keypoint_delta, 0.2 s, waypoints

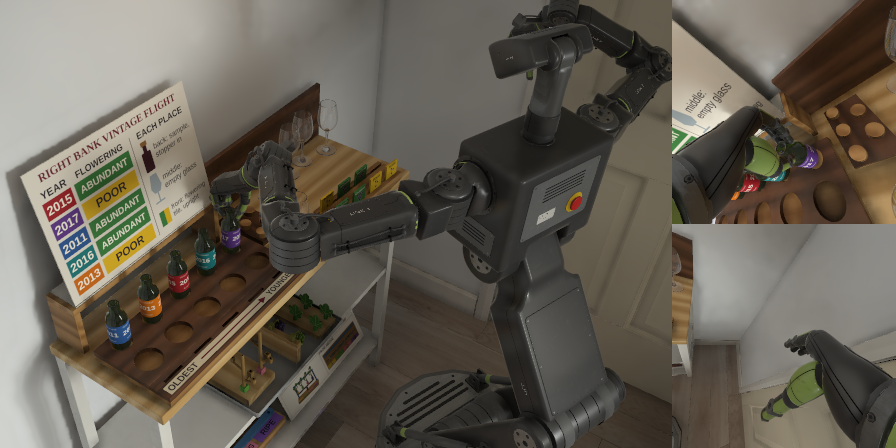R 500 925 1743, 0 100 0, -35 0 94, 96, tips 15 -12 123, 21 106 124, 4 106 125, -13 107 122, -28 104 102. L -196 1119 1354, -8 100 -4, 88 6 -46, 15, tips 15 -31 125, 24 -58 125, 6 -62 125, -10 -43 56, -22 -42 51. Base. Camera 1256, 3 65 76, 100 -4 0

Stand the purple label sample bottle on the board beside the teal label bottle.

R500500500500500500500500500 L500500500487499507513501493t501490497i499504499m500506498r500500500l500500500 B500500500
